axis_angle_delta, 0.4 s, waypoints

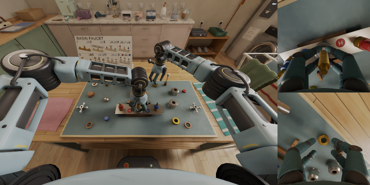R 606 -126 81, 0 0 -100, 68 -74 0, 39, tips 18 -28 131, 19 27 131, -19 28 131, -19 -28 131. L 398 -2 66, 0 1 -100, 31 95 1, 6, tips 19 11 129, 19 -11 129, -19 -11 129, -19 12 129. Base. Head 0 51. Camera 131 -1 534, 63 0 -78, 0 -100 0

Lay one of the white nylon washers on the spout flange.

right position: 0.0 0.0 -1.4; gripper: 3.9; thumb: 0.0 0.1 0.0; index: 0.0 0.0 0.0; middle: 0.0 0.0 -0.1; ring: 0.0 0.0 0.0
left position: 0.0 0.0 -0.1; rotation: -0.44 -0.89 -0.09 0.1; gripper: 0.0; thumb: 0.0 -0.1 -0.1; index: 0.0 0.7 -0.3; middle: 0.0 0.7 -0.3; ring: 0.0 -0.6 -0.2
base: 0.0 0.0 0.0
